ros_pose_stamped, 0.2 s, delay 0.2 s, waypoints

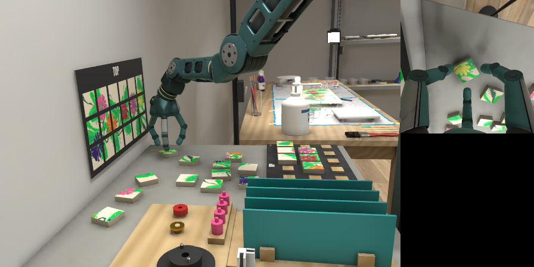R 525 -356 42, 0 0 -100, -95 32 0, 61, tips 0 -39 152, 33 19 152, -33 19 152. Base. Camera 208 659 366, 19 -94 -27, -98 -19 -5
pose: {position: {x: 0.5254, y: -0.3558, z: 0.0422}, orientation: {x: -0.582, y: 0.813, z: 0.000, w: 0.000}}
gripper: {position: 0.0606}
thumb: {thumb_x: 0.0000, thumb_y: -0.0386, thumb_z: 0.1518}
index: {index_x: 0.0335, index_y: 0.0193, index_z: 0.1522}
middle: {middle_x: -0.0333, middle_y: 0.0192, middle_z: 0.1522}
base: {forward: 0.0000, left: 0.0000, turn_left: 0.000}

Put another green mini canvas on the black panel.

pose: {position: {x: 0.5259, y: -0.3572, z: 0.0290}, orientation: {x: -0.586, y: 0.810, z: 0.000, w: 0.001}}
thumb: {thumb_x: 0.0000, thumb_y: -0.0376, thumb_z: 0.1519}
index: {index_x: 0.0336, index_y: 0.0193, index_z: 0.1522}
middle: {middle_x: -0.0329, middle_y: 0.0196, middle_z: 0.1522}
base: {forward: -0.0002, left: 0.0000, turn_left: 0.000}
